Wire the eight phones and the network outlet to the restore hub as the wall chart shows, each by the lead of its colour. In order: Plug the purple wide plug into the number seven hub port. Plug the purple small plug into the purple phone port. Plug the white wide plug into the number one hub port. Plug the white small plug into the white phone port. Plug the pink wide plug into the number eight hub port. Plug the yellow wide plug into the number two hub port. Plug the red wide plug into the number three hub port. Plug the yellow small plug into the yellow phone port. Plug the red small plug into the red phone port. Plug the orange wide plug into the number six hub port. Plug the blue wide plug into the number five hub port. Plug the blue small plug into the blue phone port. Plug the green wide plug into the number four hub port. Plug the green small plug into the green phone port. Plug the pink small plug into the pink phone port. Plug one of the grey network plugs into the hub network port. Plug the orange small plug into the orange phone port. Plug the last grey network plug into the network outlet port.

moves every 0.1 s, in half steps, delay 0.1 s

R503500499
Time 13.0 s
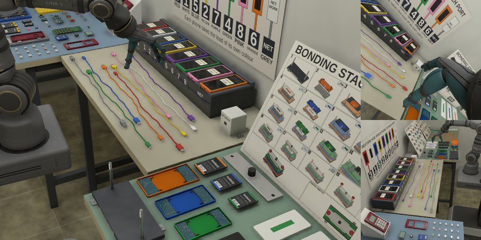C533 R476636532500600500591500543081t513490603i518589604m503590605e376591520

Rm500499500
Ri498500500m500484499
Ri496500500m500463488
Ri496500500m501453468
Ri497500500m502464463
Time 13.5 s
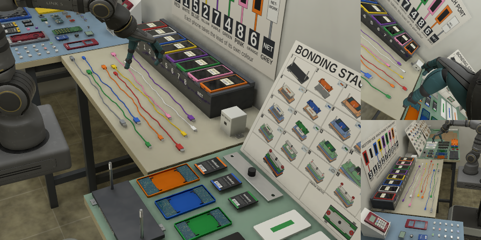C533 R476636532500600500591500542073t513490603i515589604m503563600e376591520

Rm501483473
Rm501496488
Rm500498494
Rm500500495
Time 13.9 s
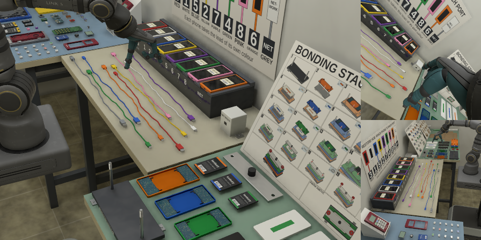C533 R476636532500600500591500542061t513490603i513589604m505537566e376591520

Rm500500497 B502504501
B505513502
B511527505
R501500507 B516540507
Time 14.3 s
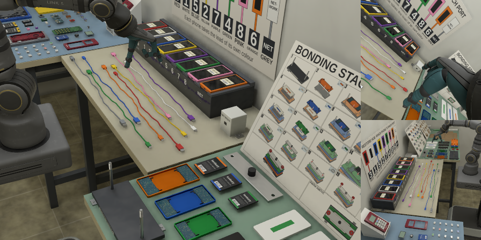C533 R476636535500600500590500543061t513489603i513589604m505537563e376591523

B520550509
B522556510
B523558511
B523557511
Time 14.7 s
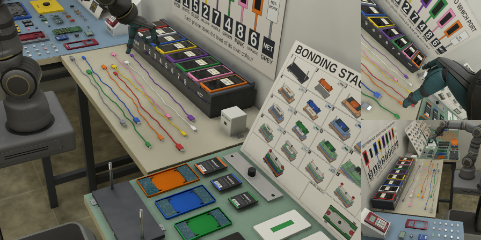C533 R474636561500600500589500545061t513489603i513589604m505537563e374591543

B521553510
B518545508
B514534506
B509521504
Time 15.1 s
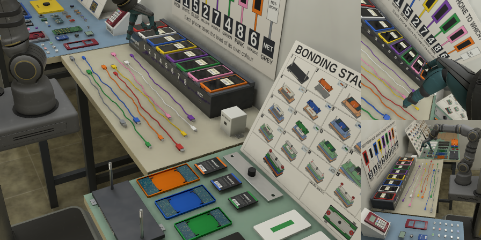C533 R471636587500600500588500548061t513489603i513589604m505537563e372591567

hold
hold
hold
hold
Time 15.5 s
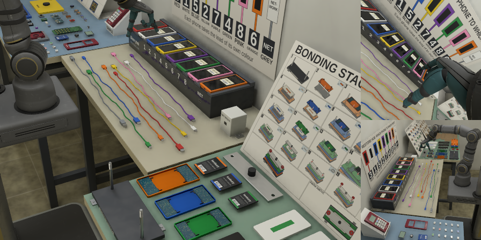C533 R471636590500600500588500548061t513489603i513589604m505537563e371591573

hold
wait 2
R503502499
R502514501e500514500
R502530501e500530500
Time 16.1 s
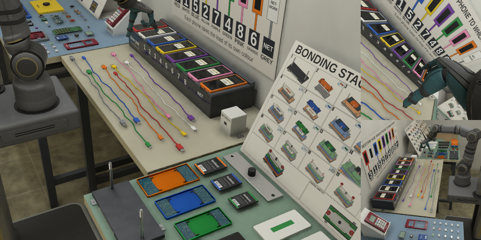C533 R471637591500600500588500548061t513489603i513589604m505537563e371591573

R500546500e500546500
R501552498e500552500
R501548498e500550500
R503532499e500536500
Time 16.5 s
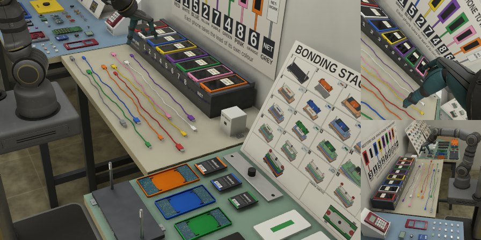C533 R471644591500600500588500548061t513489603i513589604m505537563e371597573

hold
hold
hold
R503502499500502500500
R510514494502518501500t500506501i500495501
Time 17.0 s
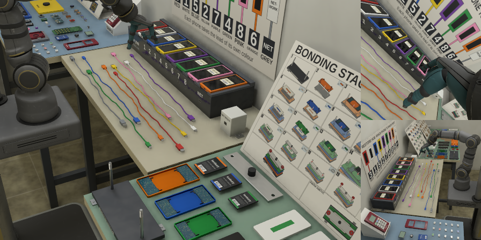C533 R471647591500600500588500548061t513489603i513589604m505537563e371602573

R519526490505538503500t500509500i499490498
R528540483509558505500t500512495i500488494
R534548480509570505500t500513489i500487487
R538552477510576503500t500511488i500489489
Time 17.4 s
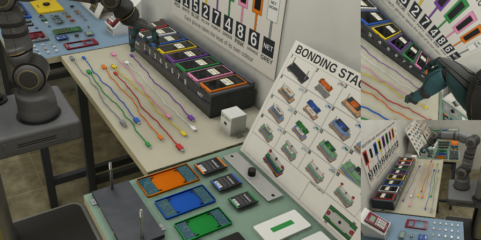C533 R474651589498600503596501527043t513501602i513576601m505537563e372602574

R539552478511578501500t500511491i500490493
R539552478512578500500t501511495i501490498
R538552477513578498500t501509498i501490500
R538552477513578498500t501510499i501495500
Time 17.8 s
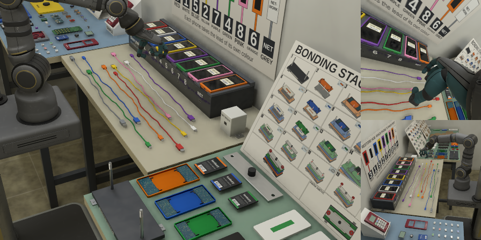C533 R479659586499600509599502487025t513513591i513564592m505537563e376601576

R538552477512578495500i501495500
R539552478510580494500t500503499i501493497m500500499
R539552478509580491500t499495500i500498500
R539552478509580491500t500499500
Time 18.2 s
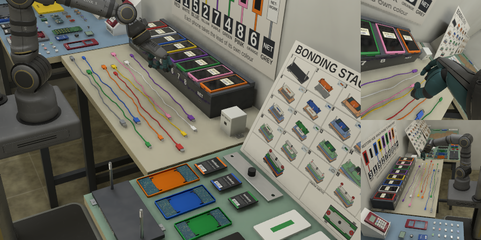C533 R487669582508599515580503440011t514522590i515555591m505537562e388601577

R539552478508580490500t500503499i500496499
R538554477508580490500t502515495i503485493m500500498
R538552480507580488500t501502500i500501500m500500501
R537552479505578487500m500500501
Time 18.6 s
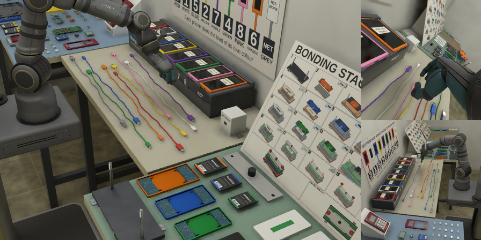C533 R493677579518598514549503413006t514525589i515550590m505536561e398603576

R538552480502578488500
R538554480502578488500
R538554480502580488500
R537554479500578488500
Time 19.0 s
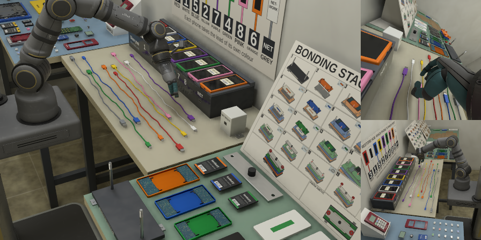C533 R501687574530595504500504400010t515523590i515556591m505536562e417612578

R536550481498576487500
R532544484497564489500
R526532487498548492500
R514520492497530496500
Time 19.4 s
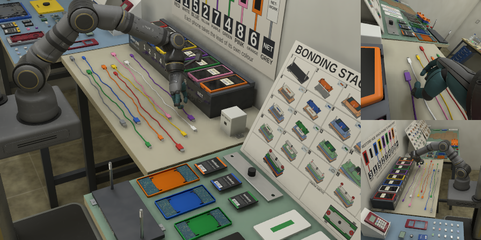C533 R507696571535593489459505409011t515523590i515556591m505536562e430624581

R506510497499516497500
R503504499
hold
hold
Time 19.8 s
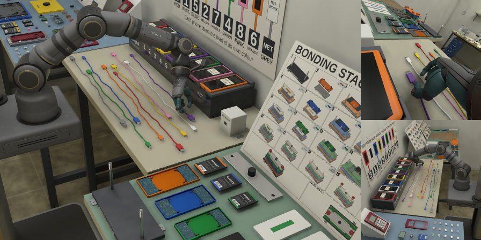C533 R508698570535593485450505414011t515523590i515556591m505536562e432626582

hold
R507514499500502500500t499497500i499502500e510514494
R511528501500504500500
R511538501500506500500i500502500
R506534501i500501500
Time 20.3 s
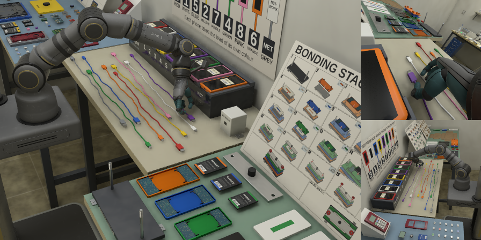C533 R509700570535592484449505414013t514521590i514557591m505536562e434628581

R503526499
R503516499
R502510501
R502510501
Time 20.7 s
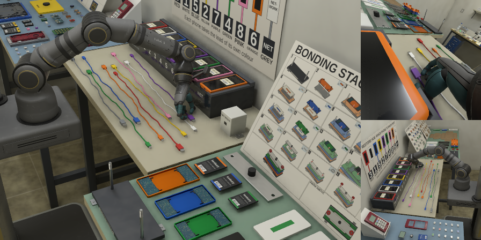C533 R509704570535592483447505415014t514520590i514558591m505536562e436631582

R502510501
Ri499501502
R502510501
hold
Ri499501503
Rt501503500i500499502
R502508501t501505500i500497501
R503506502i500496501
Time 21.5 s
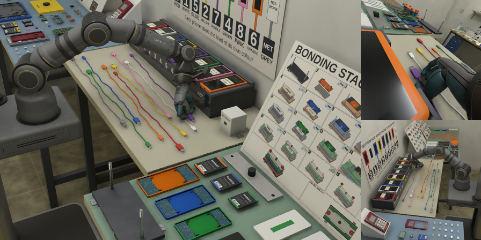C533 R509704570534592483447504415013t514521590i515557591m505536562e436631582

hold
Rt500502500i500496501
Rt500502500
Rt500502500i501495500
Rt500502500
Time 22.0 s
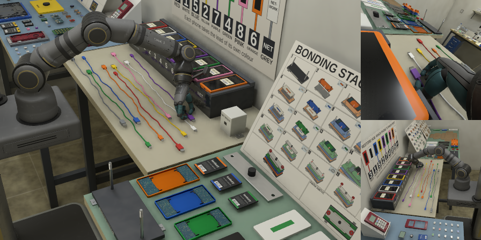C533 R509704570534592483447504415007t515526590i514555591m505536562e436631582

Rt500502500
R503506504t500502500i500496500
Ri500496500
Rt500502500
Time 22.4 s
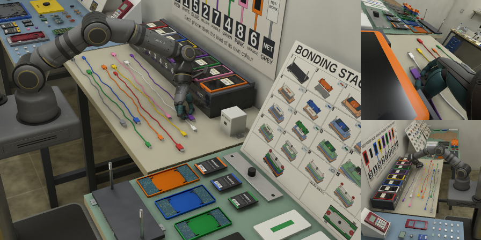C533 R509704570534592483447504415004t515528590i515553591m505536562e436631582

Rt499503500i500495500
hold
R503506504t500502498i500496498
R503502504t501510494i502489494m500500498
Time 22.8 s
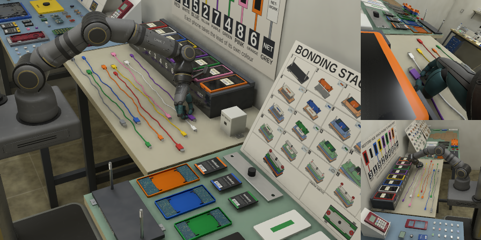C533 R509704570535592483447504415002t514530591i515552592m505536562e436631582

R502496505t503517489i504482489m500500497
R496482507502500501500t503517489i504482489
R490470510t502514492i503486492m500500497
R484464512t502511494i502489494
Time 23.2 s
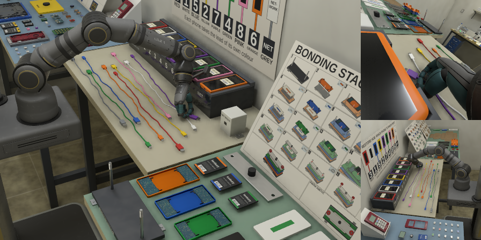C533 R509703570534593484447505415000t515534588i516547590m505536559e435630582

R481468514t501506497i501493497m500500497
R485478510
R490486506i501494496m500500497
Rt501508496i501492496
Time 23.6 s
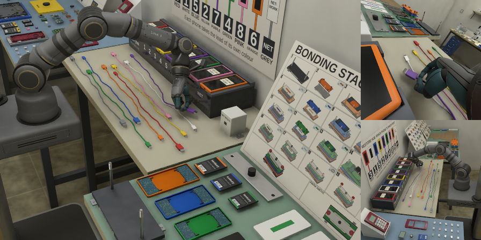C533 R507698573534593484447505415000t515533589i516547591m505536556e432627582

hold
Rm500501498
hold
hold
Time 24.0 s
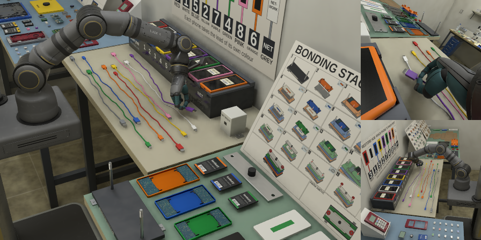C533 R506697573534593484447505415000t514533590i515547591m505537554e432626582

R490498515501486503500
R479496534500470504500
R466494552501454507500
R459492562501444507500t502510494i502491494
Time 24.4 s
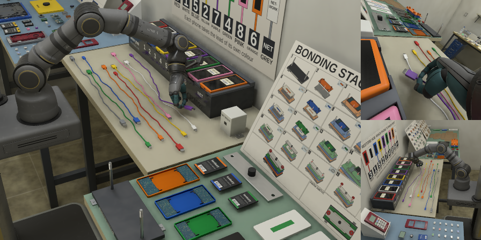C533 R504697576534593487456504410000t514533590i516547591m505537553e430624582

R456492567500438509500t502512493i502489493
R455492569500438509500t502514492i503487492e446454498
R456492567500438509500t503516490i503485490e450460495
R456492567498438508500t503517488i503483488
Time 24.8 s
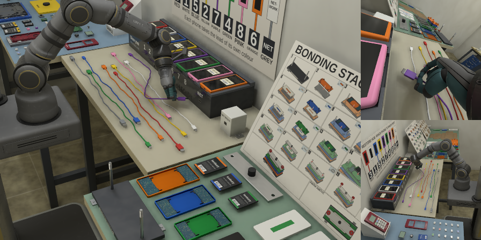C533 R496696588532595499490502401000t515536589i517544590m505537553e421616583

R456492567498438508500t504517488i504484488
R458492568495438509500
R465496567495440509500
R476502567496444507500
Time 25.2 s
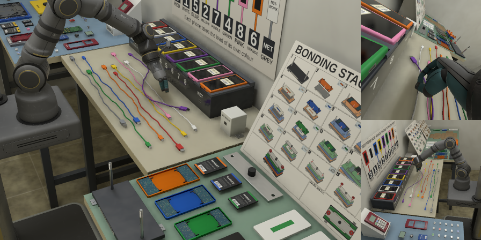C533 R489694599526596508526501403000t514537589i516544590m505537553e413610583

R496510557497460505500t504517488i504483488
R506512535499478502500i504483487
R510508515t503513491i503487491m500501498
Rt502509494i502491494
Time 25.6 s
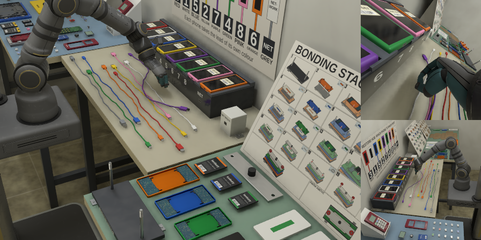C533 R487696608521597511547500412000t514536589i516543591m505537553e410609584

Rt501505497i501496497m500501498
Rt501500499i501500499
Rt500496500i500503500
R500500500t499485503i498514502m500499504
Rt497476503i497524502m500499507
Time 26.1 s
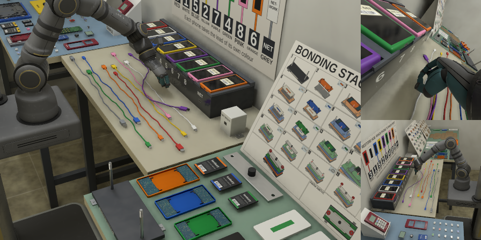C533 R488696608522597512547500412000t514534589i516546591m505539551e411609584

Rt498478501i497524500m500499508
Rt499483500i498515499
Rt500492499i499506499m500500505
Ri500501499m500499504
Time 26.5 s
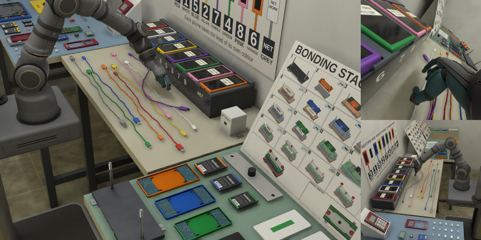C533 R488696609522597512547500412032t512510592i513571592m505537559e411609584

Rt501500499
hold
Ri500499500
Rt500501500
hold
R501492498
R501480498
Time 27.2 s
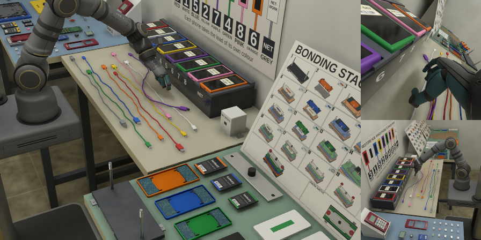C533 R488696609522597512547500412031t513509591i513570591m505536562e411609584

R500476500
R500482500
R502490501
R503496499
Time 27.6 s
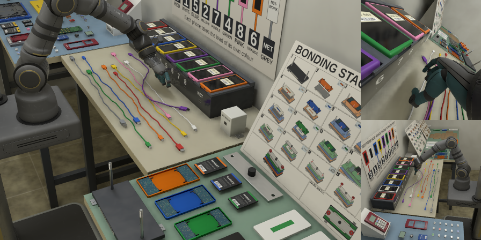C533 R487693609522597512547500412031t513509591i513570591m505536562e409608584

hold
hold
hold
R502500497500502500500i500499500
R511504476501518503500t500506499i500494500
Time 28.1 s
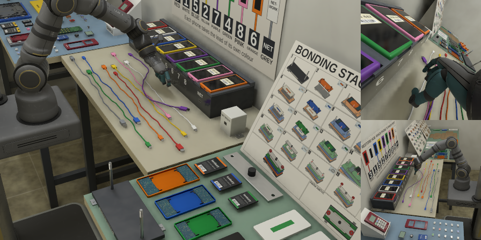C533 R488693609522597512547500412031t513509591i513570591m505536562e409608584

R524508454501538503500t501511499i501488500
R534512430503558504500t501511499i501488500
R541514418504570505500t500504500i500499499
R544514408504578505500t501507498i501494497m500500498
